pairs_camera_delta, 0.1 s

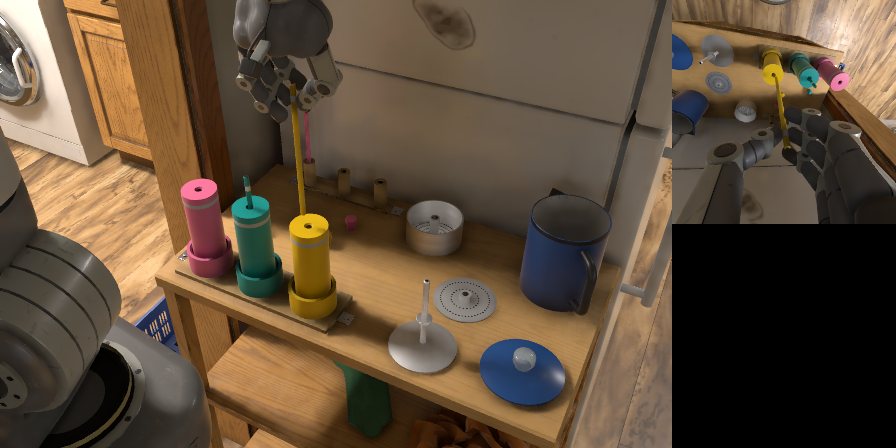R -54 -171 908, 5 52 85, -92 -32 25, 3, tips 0 -13 176, 30 8 177, 0 13 179, -30 9 178. Base. Camera 823, -3 -78 -62

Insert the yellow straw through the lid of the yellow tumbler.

position x=+8 y=+11 z=+2 rotation rx=+0.2 ry=-0.3 rz=+0.4 grip=-3 thumb thumb_x=+0 thumb_y=+4 thumb_z=-2 index index_x=+0 index_y=+0 index_z=+0 middle middle_x=+0 middle_y=-4 middle_z=-1 ring ring_x=+0 ring_y=+1 ring_z=+0 | base forward=+0 left=+0 turn_left=+0.0
